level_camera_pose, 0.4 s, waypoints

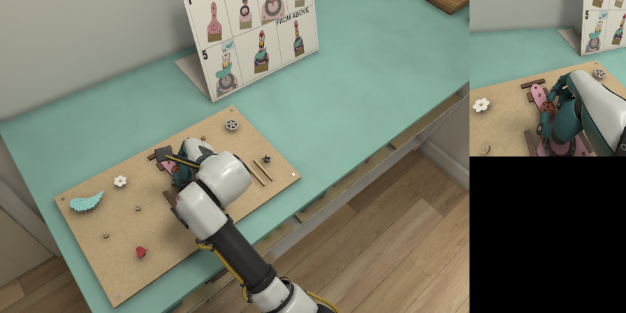R -66 642 383, -46 89 2, 6 1 100, 11, tips 18 28 107, 18 64 108, 7 44 67, -10 42 59, -21 41 54. Base. Camera 670, 8 83 55, 100 -10 0
R483660346454589502506501600011t500500500i500500500m500500500r500500500l500500500 B500500500

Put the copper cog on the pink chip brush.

R484662346454589503506500600008t499501499i500496499l501500500 B500501500
